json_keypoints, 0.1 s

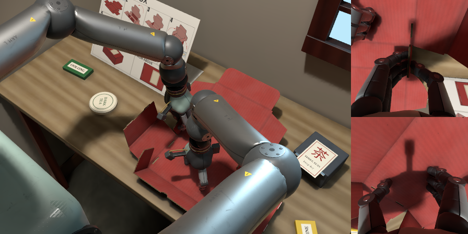R 532 -30 20, 1 0 -100, 61 80 1, 77, tips 0 -49 146, 23 46 147, 0 46 146, -23 46 147. L 631 113 62, 9 -7 -99, -1 100 -7, 0, tips 0 9 145, 23 -8 146, 0 -7 147, -23 -6 146. Base. Camera 66 -349 990, 47 41 -78, 65 -76 -1
{"right": {"points": [531.2, -30.8, 140.2, 502.5, -68.9, 19.9, 561.1, 8.1, 20.5], "thumb": [0.0, -48.6, 145.6], "index": [23.0, 45.7, 146.5], "middle": [0.0, 45.9, 146.5], "ring": [-23.0, 46.3, 146.6]}, "left": {"points": [620.5, 121.9, 181.6, 630.6, 123.2, 61.6, 630.8, 103.2, 63.1], "thumb": [0.0, 9.1, 145.1], "index": [23.0, -7.8, 146.4], "middle": [0.0, -6.7, 147.1], "ring": [-23.0, -6.1, 145.7]}, "base": [0.0, 0.0, 0.000]}

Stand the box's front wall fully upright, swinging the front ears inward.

{"right": {"points": [528.0, -36.3, 124.4, 499.8, -74.0, 3.2, 560.8, 5.1, 5.6], "thumb": [0.0, -51.3, 145.6], "index": [23.0, 50.6, 146.9], "middle": [0.0, 46.7, 147.3], "ring": [-23.0, 46.8, 146.5]}, "left": {"points": [585.4, 118.7, 182.8, 605.0, 119.8, 64.0, 605.1, 99.9, 65.5], "thumb": [0.0, -4.8, 138.4], "index": [23.0, -2.2, 143.9], "middle": [0.0, 2.7, 143.1], "ring": [-23.0, -1.3, 144.1]}, "base": [-0.1, -0.1, -0.001]}
